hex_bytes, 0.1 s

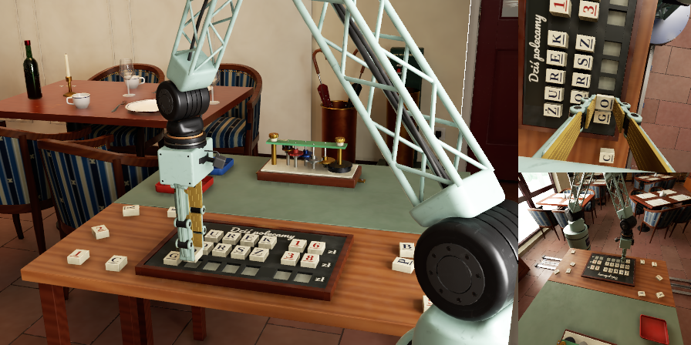R -167 628 1312, 0 100 0, -29 0 -96, 43. Base. Camera 690, -1 33 94, 100 2 0

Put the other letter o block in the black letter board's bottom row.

804800818800800800CEA800800800
